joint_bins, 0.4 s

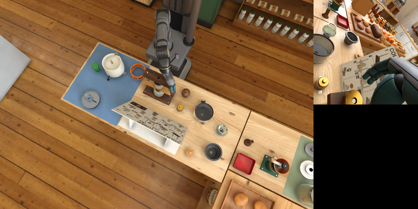R joints -17 9 11 66 10 69 -19, 455 245 272, 0 0 -100, 70 71 0, 50, tips 2 10 103, 17 73 105, 3 72 105. Torso joints 374. Base. Camera 848 398 1346, -23 -15 -96, -46 89 -3

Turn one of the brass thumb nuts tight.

123 146 133 106 129 133 117 192 134 126 128 128 128 128 128 128 128 128 128 128 128
